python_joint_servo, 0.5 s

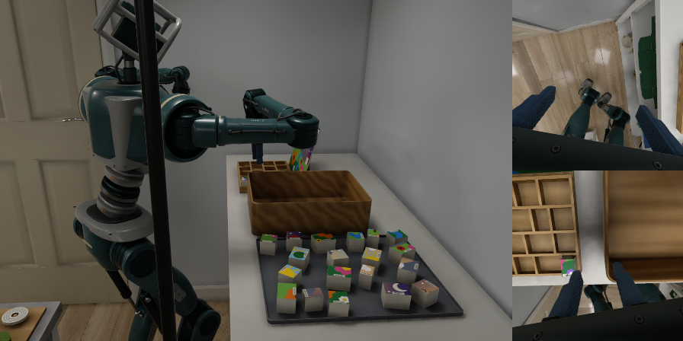R joints 88 42 -82 117 -92 97 103, 402 -145 154, 5 -2 -100, -49 -87 -1, 42. L joints 102 65 -92 121 -80 95 -99, 379 263 191, 0 -1 -100, 42 -91 0, 110. Torso joints 402. Base. Camera -568 -1120 630, 66 67 -35, 71 -70 1
right.servo_j([1.529, 0.738, -1.436, 2.039, -1.602, 1.685, 1.803])
right.gripper.move(0.042)
left.servo_j([1.782, 1.129, -1.600, 2.104, -1.404, 1.662, -1.726])
left.gripper.move(0.110)
torso.move(0.402)
base.move(0.000, 0.000, 0.000)

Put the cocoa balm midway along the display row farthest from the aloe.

right.servo_j([1.526, 1.187, -1.429, 2.247, -1.615, 1.643, 1.372])
left.servo_j([1.782, 1.129, -1.600, 2.104, -1.405, 1.662, -1.725])
